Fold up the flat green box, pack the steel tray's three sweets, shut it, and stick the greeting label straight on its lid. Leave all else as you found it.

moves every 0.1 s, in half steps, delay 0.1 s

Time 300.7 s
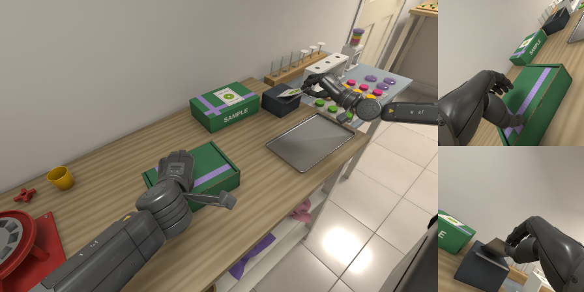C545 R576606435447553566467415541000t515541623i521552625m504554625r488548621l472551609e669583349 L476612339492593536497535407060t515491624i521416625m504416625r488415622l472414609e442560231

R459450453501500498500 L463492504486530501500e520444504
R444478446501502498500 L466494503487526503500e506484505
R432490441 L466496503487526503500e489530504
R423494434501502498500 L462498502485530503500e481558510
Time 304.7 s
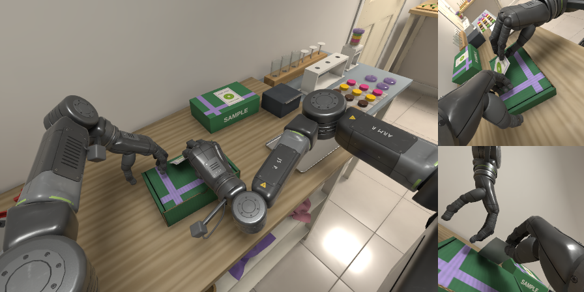C545 R478605351454553571465415540000t515541623i521552625m504553624r487548621l472550609e562583363 L451612343497599489416492446060t515491624i521416625m504416625r488415622l472414609e452566266

R515532479e491516492
R517532480e492520494
R515530481e497536495
R513526485e501546496
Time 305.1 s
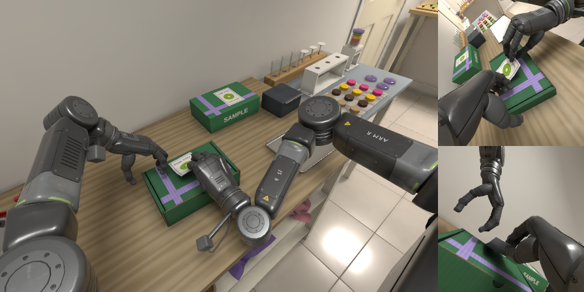C545 R481612347454553571465415540000t515541623i521552625m504553624r487548621l472550609e560586362 L450612343498599489416492446060t515491624i521416625m504416625r488415622l472414609e452566266

R509518489e504542495
R506514492e505532497
hold
R504502498
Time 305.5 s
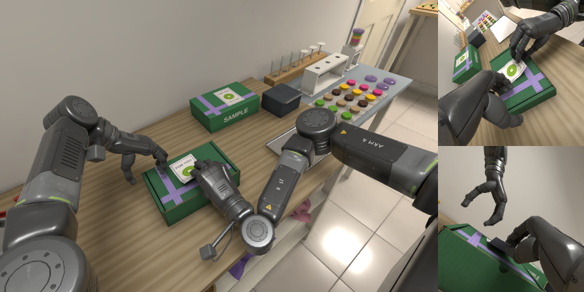C545 R482616344454553571465416541000t515541623i521552625m504553624r487548621l472550609e561594361 L450612343498599489416492446060t515491624i521416625m504416625r488415622l472414609e452566265

Rt500506498i500495498m500496498
hold
hold
hold
